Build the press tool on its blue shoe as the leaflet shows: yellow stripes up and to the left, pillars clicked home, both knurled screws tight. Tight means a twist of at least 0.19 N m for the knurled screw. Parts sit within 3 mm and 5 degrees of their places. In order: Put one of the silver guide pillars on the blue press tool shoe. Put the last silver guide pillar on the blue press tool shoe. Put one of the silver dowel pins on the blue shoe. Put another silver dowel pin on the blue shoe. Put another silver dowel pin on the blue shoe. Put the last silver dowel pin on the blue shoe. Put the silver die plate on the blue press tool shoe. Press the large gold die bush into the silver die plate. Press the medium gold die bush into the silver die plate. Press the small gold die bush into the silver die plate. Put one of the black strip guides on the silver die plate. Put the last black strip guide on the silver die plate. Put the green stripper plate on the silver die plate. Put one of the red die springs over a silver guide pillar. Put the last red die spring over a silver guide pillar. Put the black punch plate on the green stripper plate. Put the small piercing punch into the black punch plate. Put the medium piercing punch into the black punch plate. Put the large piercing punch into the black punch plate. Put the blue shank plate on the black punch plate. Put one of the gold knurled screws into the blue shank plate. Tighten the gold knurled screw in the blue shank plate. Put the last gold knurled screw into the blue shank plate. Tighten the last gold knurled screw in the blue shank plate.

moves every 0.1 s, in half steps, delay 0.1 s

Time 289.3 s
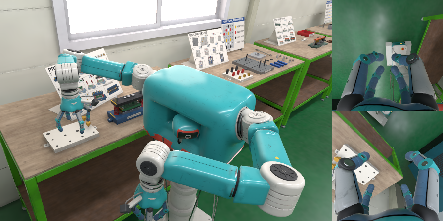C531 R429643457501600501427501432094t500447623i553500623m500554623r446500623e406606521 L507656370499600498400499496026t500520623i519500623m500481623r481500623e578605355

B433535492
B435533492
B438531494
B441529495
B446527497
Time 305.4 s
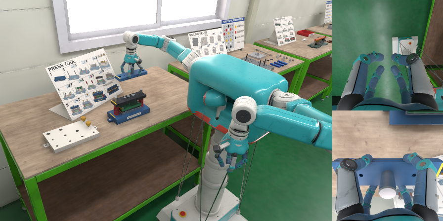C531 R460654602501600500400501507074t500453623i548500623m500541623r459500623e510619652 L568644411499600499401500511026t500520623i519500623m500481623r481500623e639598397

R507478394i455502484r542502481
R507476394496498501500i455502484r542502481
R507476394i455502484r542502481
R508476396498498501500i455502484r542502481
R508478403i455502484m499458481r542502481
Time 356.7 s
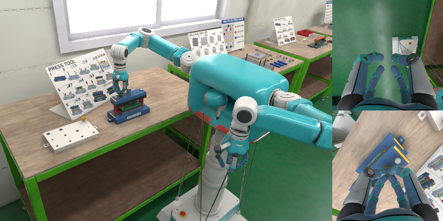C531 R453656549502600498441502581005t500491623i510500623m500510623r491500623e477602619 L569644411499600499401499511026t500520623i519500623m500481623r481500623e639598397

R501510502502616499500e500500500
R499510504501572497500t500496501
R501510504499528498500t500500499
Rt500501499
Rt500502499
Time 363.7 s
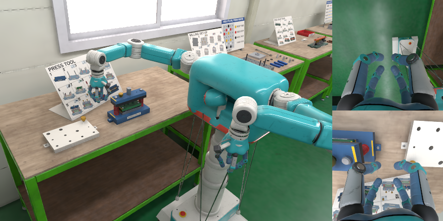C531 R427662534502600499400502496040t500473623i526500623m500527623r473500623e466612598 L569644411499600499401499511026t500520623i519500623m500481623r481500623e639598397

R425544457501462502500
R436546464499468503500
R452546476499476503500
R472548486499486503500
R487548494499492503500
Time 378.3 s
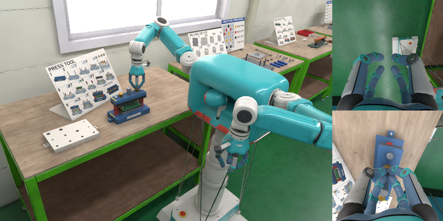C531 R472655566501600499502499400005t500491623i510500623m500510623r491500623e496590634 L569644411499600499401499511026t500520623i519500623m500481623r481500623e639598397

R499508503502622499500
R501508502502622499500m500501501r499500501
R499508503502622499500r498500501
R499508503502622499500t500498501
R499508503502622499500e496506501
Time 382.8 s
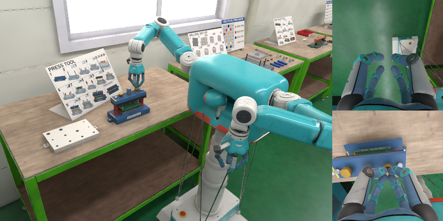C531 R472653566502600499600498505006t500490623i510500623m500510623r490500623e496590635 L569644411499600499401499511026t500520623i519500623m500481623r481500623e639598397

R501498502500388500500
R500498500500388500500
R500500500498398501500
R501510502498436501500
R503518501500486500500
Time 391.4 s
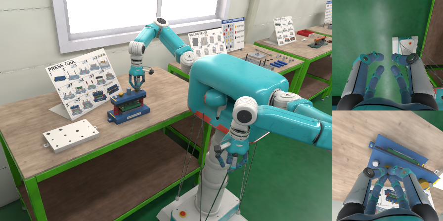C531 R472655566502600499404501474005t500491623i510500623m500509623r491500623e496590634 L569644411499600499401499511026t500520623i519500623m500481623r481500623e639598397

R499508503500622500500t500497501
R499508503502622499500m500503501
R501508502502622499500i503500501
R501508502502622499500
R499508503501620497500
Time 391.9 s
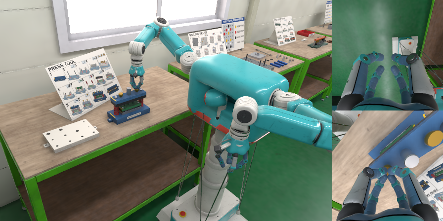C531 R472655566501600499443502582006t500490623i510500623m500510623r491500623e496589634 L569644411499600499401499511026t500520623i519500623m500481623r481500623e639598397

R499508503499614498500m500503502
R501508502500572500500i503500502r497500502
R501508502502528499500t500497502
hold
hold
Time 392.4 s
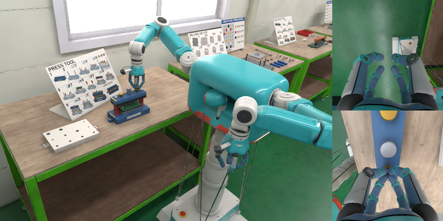C531 R472655566502600499505501600006t500490623i510500623m500509623r491500623e496589634 L569644411499600499401499511026t500520623i519500623m500481623r481500623e639598397

R501496502
R501486502500492500500m500504502
R500486500500452500500t500499500m500502500r498500500
R501492502498408501500t500502499i499500499m500499499r501500499
R500496500498386501500i498500499m500498499r502500499
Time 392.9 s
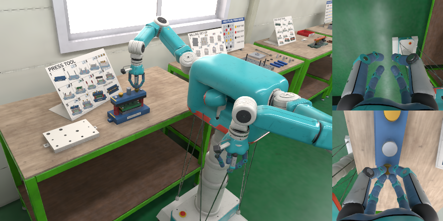C531 R472654566502600499480501598011t500488624i512500624m500512624r488500624e497589634 L569644411499600499401499511026t500520623i519500623m500481623r481500623e639598397

R501498502498380501500m500498499
R502498499498380501500e496510501
R503498501500380500500
R500498500500380500500
R501498502500380500500
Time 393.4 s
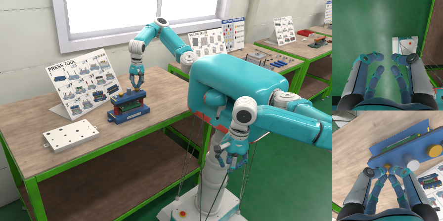C531 R472654566501600499407502536007t500490624i510500623m500510623r490500623e496590635 L569644411499600499401499511026t500520623i519500623m500481623r481500623e639598397

R500498500498382501500
R500498500497382499500
R501498502499382498500
R501498502500380500500
R502498499498380501500
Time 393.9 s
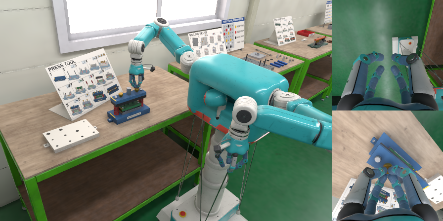C531 R472654566502600499427501432007t500490624i510500623m500510623r490500623e496590634 L569644411499600499401499511026t500520623i519500623m500481623r481500623e639598397

R502498499498380501500
R501498502498382501500
R501498502498382501500
R501498502500382500500
R503498501500382500500
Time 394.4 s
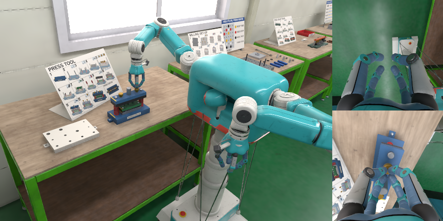C531 R472654566502600499540498408007t500490624i510500623m500510623r490500623e496590634 L569644411499600499401499511026t500520623i519500623m500481623r481500623e639598397

R502498499498380501500
R500498500498380501500
R501496502498382501500
R501498502498380501500
R501498502498380501500
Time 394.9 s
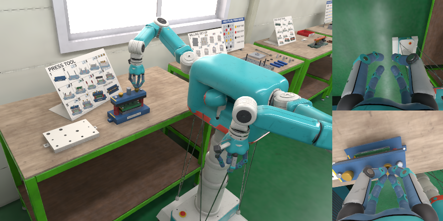C531 R472654566502600499599498485007t500490624i510500623m500510623r490500623e496590634 L569644411499600499401499511026t500520623i519500623m500481623r481500623e639598397

R503498501500380500500
R502498499498380501500
R500500500498390501500e496508501
R501510502500432500500
R502518499500482500500
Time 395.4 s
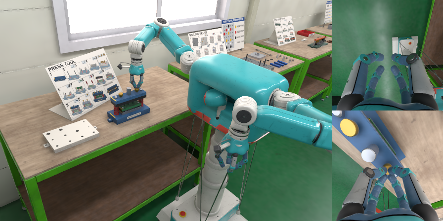C531 R472654566502600499558500582007t500490624i510500623m500510623r490500623e496591635 L569644411499600499401499511026t500520623i519500623m500481623r481500623e639598397

R501514502500544500500
R501510502500596500500
R501510502501616497500
R501508502501622497500r499500500
R500508500501624497500
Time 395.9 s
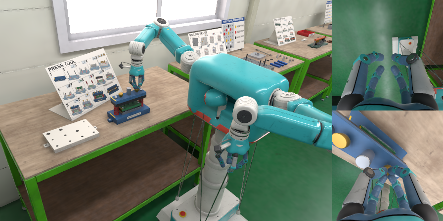C531 R472655566501600499593499537006t500490623i510500623m500510623r491500623e496591635 L569644411499600499401499511026t500520623i519500623m500481623r481500623e639598397

R501508502502622499500
R501508502502622499500
R500508500501622497500
R500508500501622497500
R500508500502620499500t500498501r499500501
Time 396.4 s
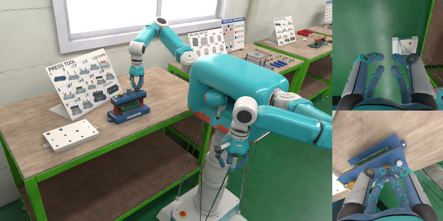C531 R472655566502600499573498432006t500491623i510500623m500510623r490500623e496590634 L569644411499600499401499511026t500520623i519500623m500481623r481500623e639598397

R500508500502620499500m500499501
R500508500500622500500
R499508503500622500500
R499508503502622499500r498500501
R499508503501624497500m500501501e496508501
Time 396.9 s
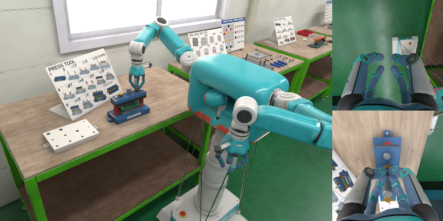C531 R472655566501600499471499404005t500490623i510500623m500509623r491500623e496590634 L569644411499600499401499511026t500520623i519500623m500481623r481500623e639598397

R499508503501622497500
R499508503502622499500
R501508502502622499500m500502501
R501508504502622499500
R501508504502622499500
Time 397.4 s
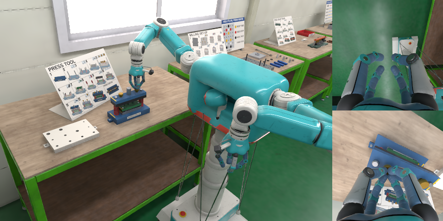C531 R472655566501600499404501474005t500490623i510500623m500509623r491500623e496590634 L569644411499600499401499511026t500520623i519500623m500481623r481500623e639598397

R501508502502622499500i501500501m500503501r497500501
R501508502502622499500
R501508502500620500500
R501508502500620500500m500503501
R501508502501622497500
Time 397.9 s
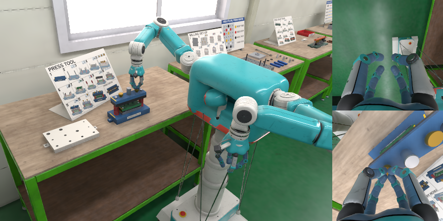C531 R472656566501600499443502582005t500490623i509500623m500509623r490500623e496589634 L569644411499600499401499511026t500520623i519500623m500481623r481500623e639598397

R501508502501614497500
R501508502502572499500m500503501
R501506502500530500500i502500501
Rt500498501
hold
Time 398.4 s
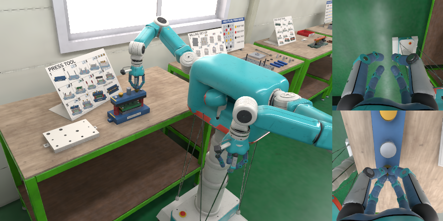C531 R472656566501600499505501600006t500490623i509500623m500510623r490500623e496589634 L569644411499600499401499511026t500520623i519500623m500481623r481500623e639598397

hold
R501496502
R501486502501492497500i503500501
R500486500500452500500i501500501m500500501r500500501
R502492499498406501500t500501500i499500500m500499500r502500500
R503496501498384501500m500498499r502500499e499508503
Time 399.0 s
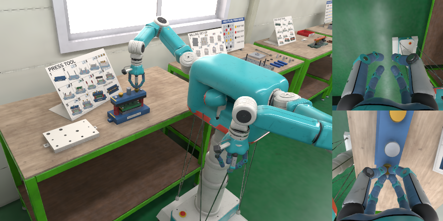C531 R472654566502600499480502598010t500488624i511500624m500512624r488500624e497589634 L569644411499600499401499511026t500520623i519500623m500481623r481500623e639598397

R501498502500382500500t500501499i499500499
R500498500498380501500
R500498500498380501500
R501496502498380501500
R501498502500380500500
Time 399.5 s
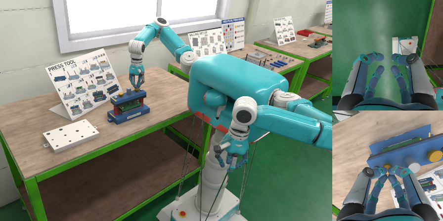C531 R472654566502600499401502514007t500490623i510500623m500510623r490500623e496590635 L569644411499600499401499511026t500520623i519500623m500481623r481500623e639598397

R500498500500382500500
R500498500498380501500
R503498501498380501500
R503498501500380500500
R500498500500382500500
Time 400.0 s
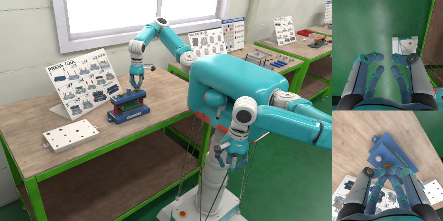C531 R472654566502600499444500417007t500490623i510500623m500510623r490500623e496590635 L569644411499600499401499511026t500520623i519500623m500481623r481500623e639598397

R500498500500382500500
R503498501498380501500
R503498501497380499500
R501498502500380500500
R500498500500380500500
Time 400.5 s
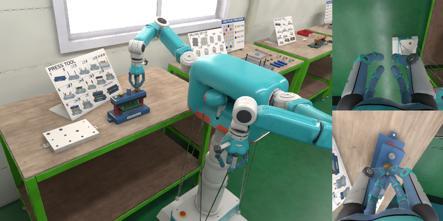C531 R472654566502600499551498414007t500490623i510500623m500510623r490500623e496590634 L569644411499600499401499511026t500520623i519500623m500481623r481500623e639598397

R500498500498382501500
R501498502498382501500
R503498501498382501500
R502498499498380501500e496508501
R500498500498380501500
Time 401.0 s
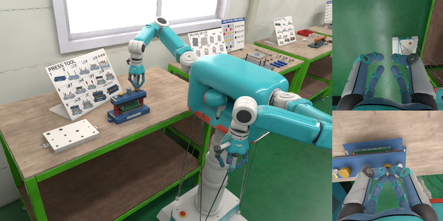C531 R472654566502600499600498507007t500490623i510500623m500510623r490500623e496590635 L569644411499600499401499511026t500520623i519500623m500481623r481500623e639598397

R500496500498380501500
R501498502500382500500
R503500501500388500500
R503510501498430501500
R500518500498484501500
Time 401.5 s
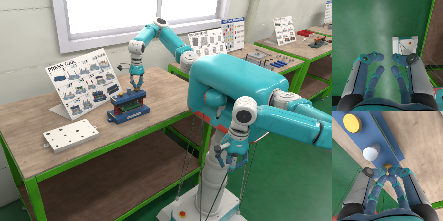C531 R472655566502600499550500586007t500490623i510500623m500510623r490500623e496591635 L569644411499600499401499511026t500520623i519500623m500481623r481500623e639598397

R501512502500546500500
R501508502502594499500
R500508500501616497500t500500501
R500508500501620497500m500500501
R501508502502622499500r499500501
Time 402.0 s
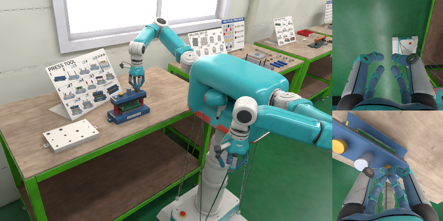C531 R472656566501600498596499526005t500491623i510500623m500510623r491500623e496591634 L569644411499600499401499511026t500520623i519500623m500481623r481500623e639598397

R501508502502622499500
R501508502502624499500i501500501
R501508502501622497500
R501508502501622497500t500498501
R501508502502622499500
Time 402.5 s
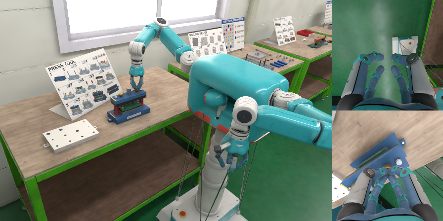C531 R472656566501600499565498424005t500491623i510500623m500510623r491500623e496590634 L569644411499600499401499511026t500520623i519500623m500481623r481500623e639598397

R501508502502620499500m500501501e496508499
R501508502501622497500i501500501
R501508502501622497500
R501508502502622499500t500498501
R501508502502622499500r498500501
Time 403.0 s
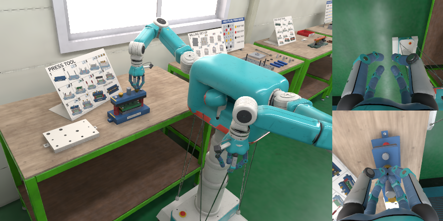C531 R472656566501600499461500408005t500491623i509500623m500509623r491500623e496591634 L569644411499600499401499511026t500520623i519500623m500481623r481500623e639598397

R501508502502622499500t500497501m500502501
R499508503502622499500
R499508503502624499500i502500501
R501508502500624500500m500503501
R501508502500620500500
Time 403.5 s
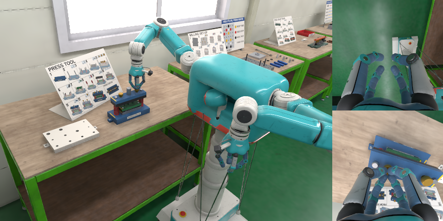C531 R472656566501600499400501496005t500490623i509500623m500509623r491500623e496590634 L569644411499600499401499511026t500520623i519500623m500481623r481500623e639598397

R501508502501622497500
R501508502501622497500
R501508502502622499500i503500502r497500502
R501508502502622499500m500503502
R501508502502622499500e496506501
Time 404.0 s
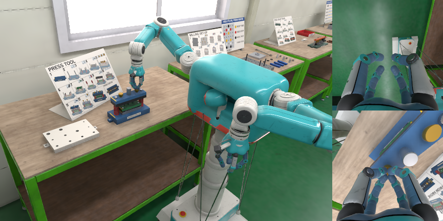C531 R472656566501600499452502588006t500490623i509500623m500510623r491500623e496589634 L569644411499600499401499511026t500520623i519500623m500481623r481500623e639598397

R499508503502616499500i504500502e496508501
R501508502502572499500
R501508502499528498500t500501500
Ri505500502r496500502
hold
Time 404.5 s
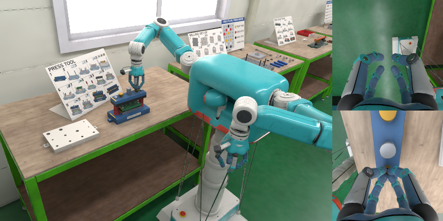C531 R472656566501600498505502600007t500489624i509500623m500509623r491500623e496590634 L569644411499600499401499511026t500520623i519500623m500481623r481500623e639598397

R503506501t500497499i509500501m500508501r492500501
R503498501t500489500i519500501m500518501r482500501
R503492501502494499500t500488499i523500500m500521500r478500500
R501490502500458500500t500491500i516500500m500518500r482500500
R501494502498418501500i503500500m500504500r496500500
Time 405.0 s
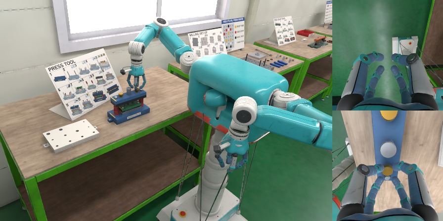C531 R472655566502600499491501600035t500478623i528500623m500527623r473500623e496590634 L569644411499600499401499511026t500520623i519500623m500481623r481500623e639598397

R501496502498400501500i496500500m500497500r503500500
R500498500500396500500r506500500
R500498500500396500500m500496500
R502500499497394499500
R502500499498396501500
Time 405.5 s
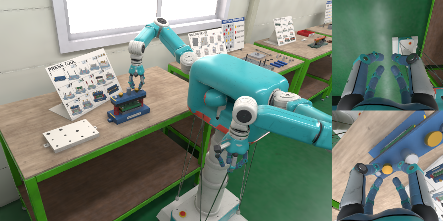C531 R472655566502600499419502558033t500477623i523500623m500524623r476500623e496590634 L569644411499600499401499511026t500520623i519500623m500481623r481500623e639598397

R500498500498396501500
R501496502500394500500
R501498502500402500500
R502506499500440500500
R502512499500478500500
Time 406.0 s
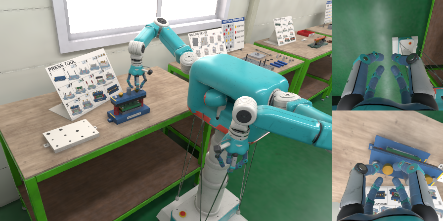C531 R472655566502600499405501467033t500477623i523500623m500523623r477500623e496590634 L569644411499600499401499511026t500520623i519500623m500481623r481500623e639598397

R501514502
R501514502
hold
hold
hold
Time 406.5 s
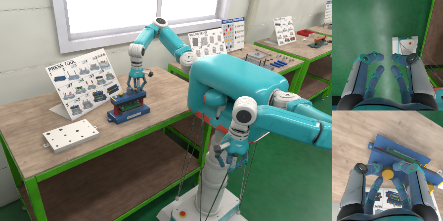C531 R472658566502600499406501466033t500477623i523500623m500523623r477500623e496590634 L569644411499600499401499511026t500520623i519500623m500481623r481500623e639598397

Rt500505500i495500500m500495500r505500500
hold
Rt500505500i495500500m500494500r505500500
Rt500505500i495500500m500494500r506500500
Rt500505500i495500500m500494500r506500500
Rt500500499i499500500m500499500r506500500
